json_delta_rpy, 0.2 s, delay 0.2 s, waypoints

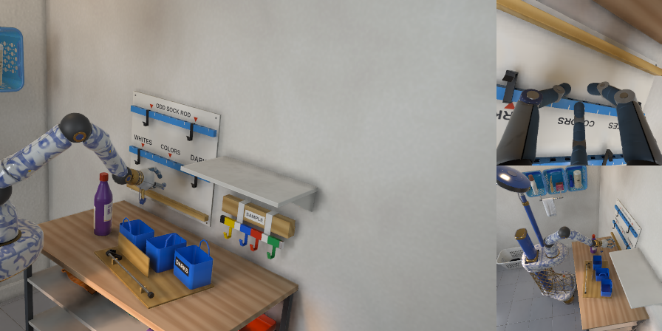R 715 -72 1036, 92 17 -36, -10 97 20, 31, tips 0 -24 147, 20 11 147, -20 12 147. Base. Camera -629 -1523 1759, 77 57 -30, 62 -78 11

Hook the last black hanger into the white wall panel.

{"arm": {"position": {"x": -26.2, "y": 40.8, "z": -21.6}, "rotation": {"roll": -11.9, "pitch": 11.6, "yaw": 4.6}, "thumb": {"thumb_x": 0.0, "thumb_y": 0.3, "thumb_z": 0.0}, "index": {"index_x": -0.1, "index_y": -0.2, "index_z": 0.0}, "middle": {"middle_x": 0.8, "middle_y": -0.4, "middle_z": 0.0}}, "base": {"forward": 0.4, "left": 0.3, "turn_left": 0.0}}
